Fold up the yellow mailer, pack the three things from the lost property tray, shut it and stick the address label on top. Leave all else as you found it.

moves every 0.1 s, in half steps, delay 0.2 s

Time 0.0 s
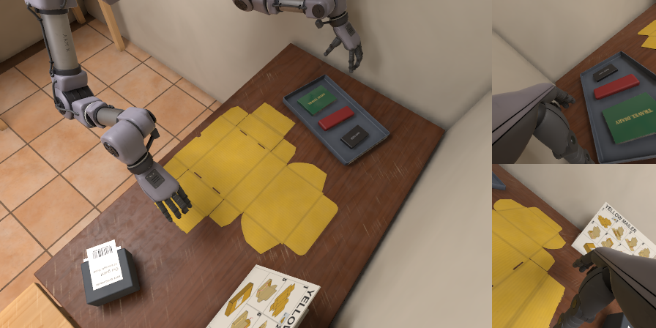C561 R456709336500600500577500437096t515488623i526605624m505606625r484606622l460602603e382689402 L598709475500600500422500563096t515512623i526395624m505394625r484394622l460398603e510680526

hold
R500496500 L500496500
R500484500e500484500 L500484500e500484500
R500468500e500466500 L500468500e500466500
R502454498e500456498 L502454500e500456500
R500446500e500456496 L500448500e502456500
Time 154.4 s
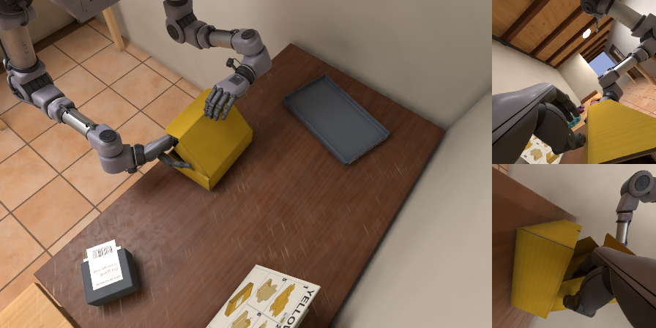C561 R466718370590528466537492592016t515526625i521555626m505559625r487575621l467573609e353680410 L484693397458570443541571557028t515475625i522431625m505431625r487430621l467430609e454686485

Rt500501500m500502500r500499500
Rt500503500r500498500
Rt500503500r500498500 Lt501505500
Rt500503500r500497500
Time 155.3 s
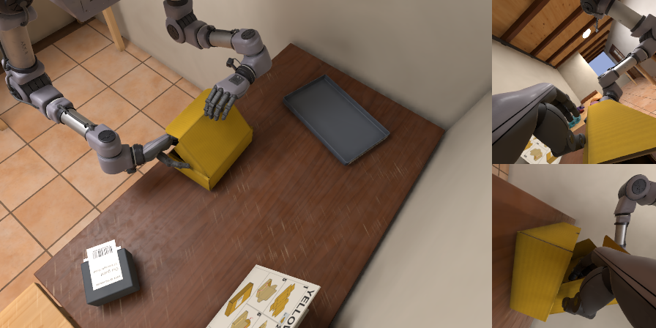C561 R464718371591529470534491594030t515524625i522569626m505569625r487577622l465580609e352680409 L484693397458570443542571557030t515476624i522431625m505431625r487430621l467430609e454686485

R461502520508478502500r500497500
R459500520510480503500r500497500
R459498516514480505500r500497500l500499500 Lt501503501
R462496506516482509500r500497500
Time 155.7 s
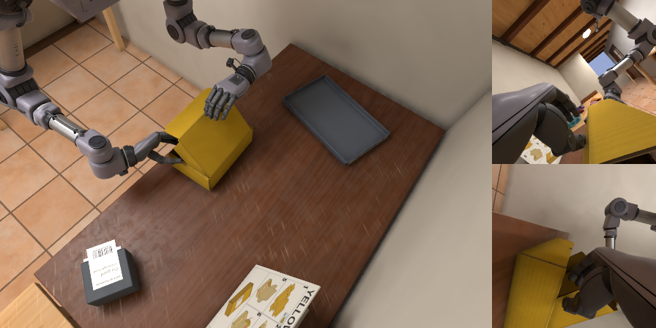C561 R456718376594531486519487597030t515524625i522569626m505569625r487574622l465579609e345678402 L484693397458571443542571557030t515477624i522431625m505431625r487430621l467430609e454686485

R464492494516484509500r500497500 Lt501502501
R465486486516486509500l500499500 Lt501502501
R471486482514488509500r500499500l500498500
R477486489512490507500
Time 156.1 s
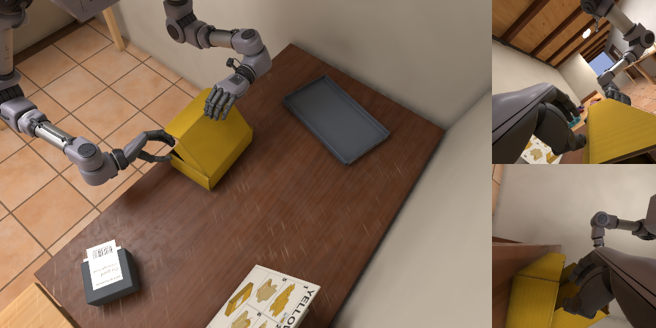C561 R448717377593538502508476597030t515524625i522569626m505569625r487570622l465578609e340674393 L484693397458571443542571557030t515476625i522431625m505431625r487430621l467430609e454686485

R480472507510492505500l501497500
R479452525510492505500 Lt501502500
R480438539512490505500l501497500
R485428547514488503500l501497500
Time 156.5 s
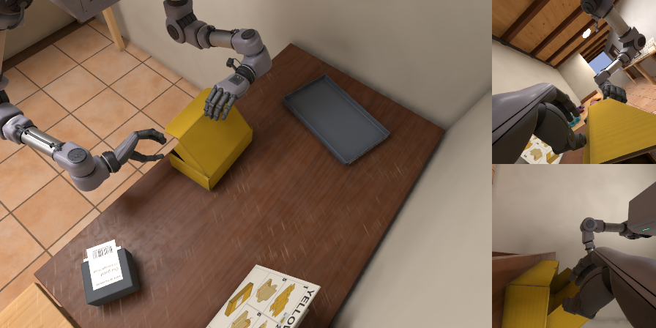C561 R442712377590542512502468595030t515524625i522569626m505569625r487570622l466576609e335670384 L484693397458571443542571557030t515476625i522431625m505431625r487430621l467430609e454686485

R507424550514488505500
R531430550512492507500l501497500 Lt501501500
R555440551512494507500 L500500502
R565454550510496507500
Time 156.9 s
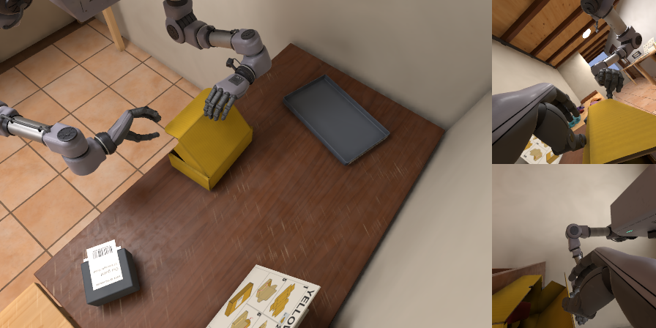C561 R442696387587544523496459591030t515525625i522569626m505569625r487570622l467572609e329664381 L484693397458570443541571557031t515477625i522431625m505431625r487430621l467430609e454686485

R571480552
R569504556
R557518553500500498500 Lt500500499
R540520540
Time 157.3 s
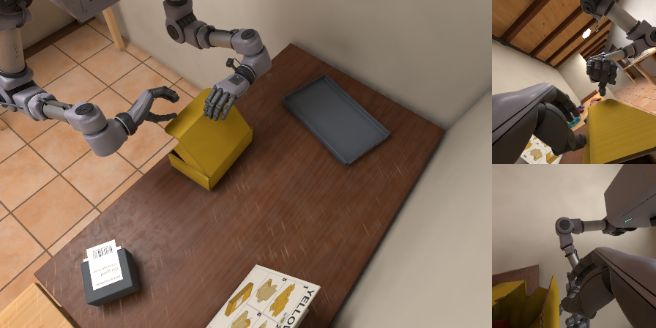C561 R456689399585546527496455589030t515525625i522569626m505569625r487570622l467571609e346678400 L484693397458571443542571557030t515477625i522431625m505431625r487430621l467430609e454686485

R519512519
R506504504500498500500
hold
Lt500500501
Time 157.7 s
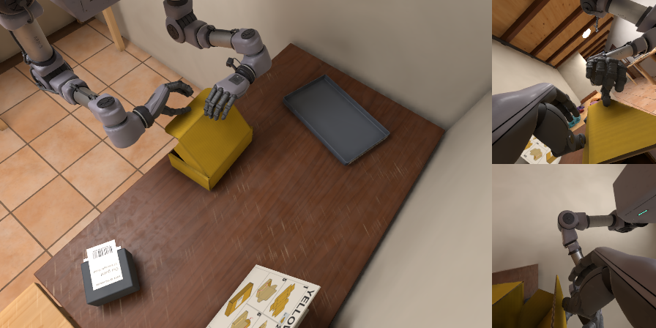C561 R463692406585545527495455589030t515525625i522569626m505569625r487570622l467571609e364682421 L484693397458571443541571557030t515476624i522431625m505431625r487430621l467430609e454686485

hold
R498508496 L498500500500498500500t500500501
R496516494500498500500 L496502498
R498522494 L498504496500498500500t501500500
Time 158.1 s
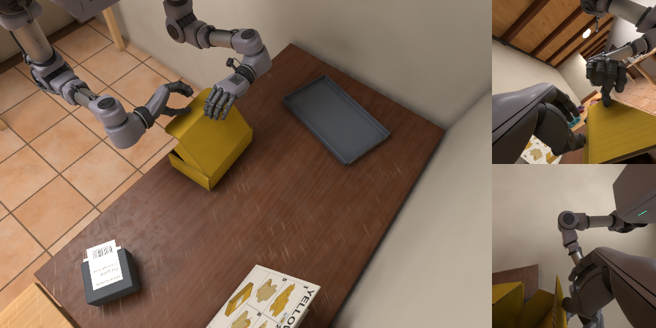C561 R463692406585545528495454589030t515525625i522569626m505569625r487570622l467571609e364682421 L484693397458571443541571557030t515476624i522431625m505431625r487430621l467430609e454686486

R502526496t500499500 L502508496
R502532496498500496500 L504516496
R502540496494500494500 L506524496
R502546498494500494500 L506530494
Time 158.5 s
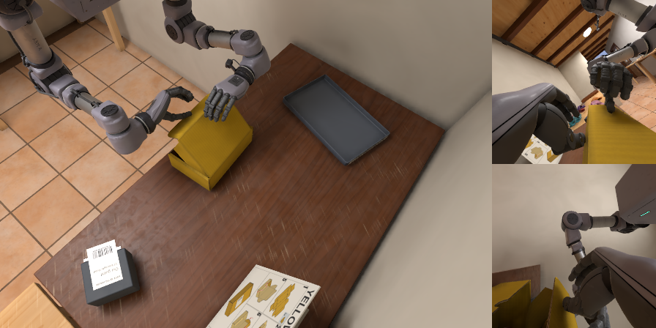C561 R463697405585544529493455589029t515525624i522569626m505569625r487570622l467571609e364683418 L484695396459571442541571558028t515475624i522431625m505431625r487430621l467430609e453686485

R502548498494500494500t500497500 L508534496t500502500
R502546496494500494500 L508534494
R504542496494500494500t500496500 L506534494
R504536498 L504530496t500503501
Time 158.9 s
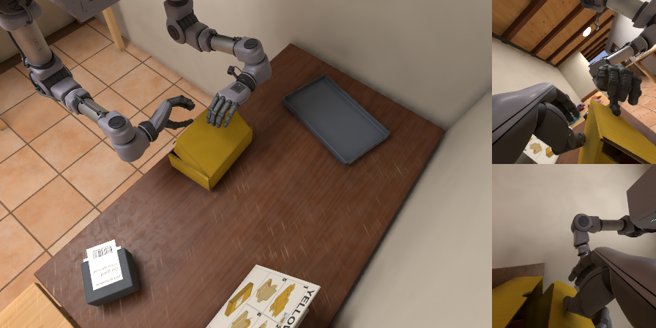C561 R464707404587541527491459591027t515527624i522569626m505569625r487570622l467571609e364683417 L486701395459570442541571558028t515474624i522431625m505431625r487430621l467430609e454686485

R502530498t500494501 L502526498t500504501
R500524500t500494501 L500522500t500505501
R498520502t500493502 L498520502t500506501
R494518504 L492518506t500507501
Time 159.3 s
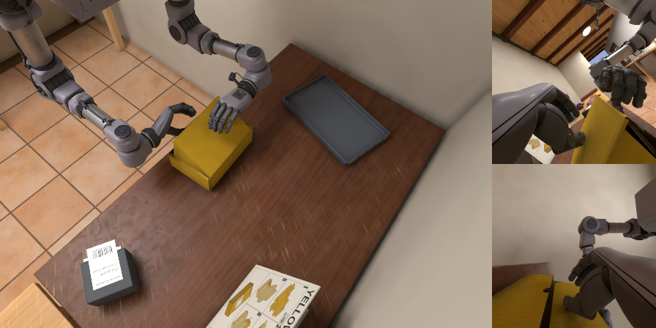C561 R464715404588539527490461591027t516527623i522569626m505569625r487570622l467571609e365683416 L486707395459570442541571558026t515472624i522431625m505431625r487430621l467430609e456686484

R490516505t499493502 L487516509t499508501
R481502511t498494501 L487512509t500509501
R473486515 L487510509t501509502
R462474504t497498500 L481512513t502510502
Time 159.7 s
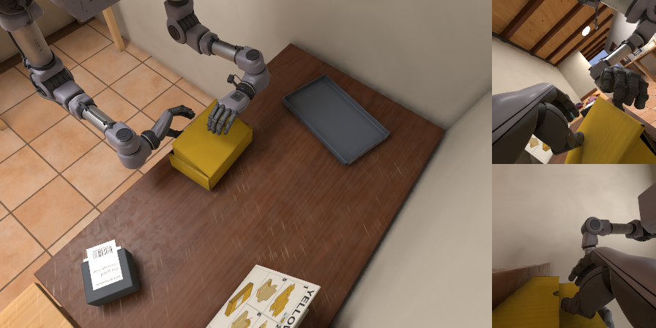C561 R462718405588539527490461591032t517522625i522569626m505569625r487570622l467571609e365683416 L485710395459570442541571557026t513472624i522431625m505431625r487430621l467430609e455686485

R453470487 L473516519t503509502
R444470469t500503499 L465520522t503507501
R441470453t501504499 L465522524
R443472443t501504499 L469522520t502504500
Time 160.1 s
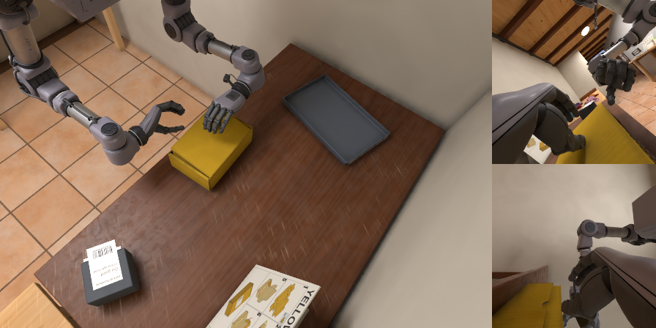C561 R454713404588540526490461592034t514520625i522569626m505569625r487570622l467571609e355681415 L481713399459571442541571558032t514478625i522431625m505431625r487430621l467430609e451686487

R451474439 L473518517t502503500
R463482448 L483514511t501502500
R472488460 L490510507t500501500
R485494479500500498500 L496506504
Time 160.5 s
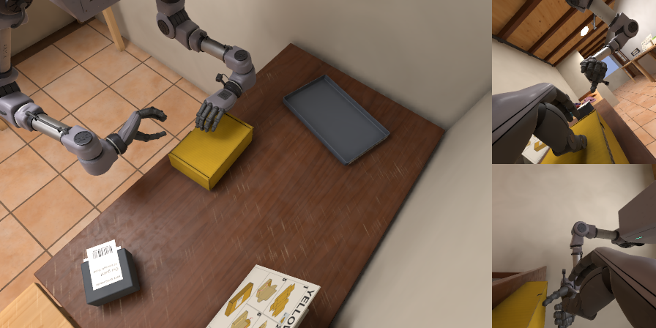C561 R442707392588540526490461592030t515524624i522569626m505569625r487570622l467571609e338673395 L474717403459571442541571558033t516479625i522431625m505431625r487430621l467430609e445686491

R494498494 Lt500502500
R500500500 Lt500502500
hold
R500498498502500500500 L500498500
